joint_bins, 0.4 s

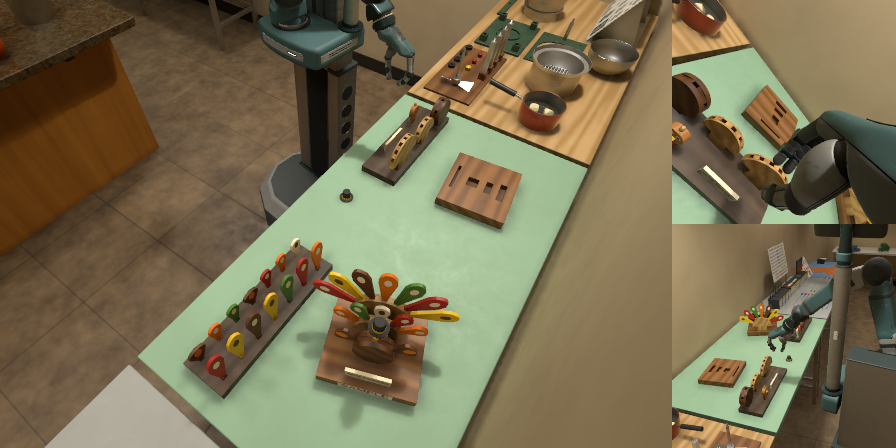R joints -85 9 123 10 -16, 95 494 244, 17 3 -98, -15 99 0, 25, tips 15 27 124, 21 67 126, 4 67 125. Torso joints 728. Base. Camera 975 1093 920, -44 -41 -80, -69 72 1

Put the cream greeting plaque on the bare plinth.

129 170 129 85 127 66 128 128 128 128 128 128 128 128 128 128 128 128 128
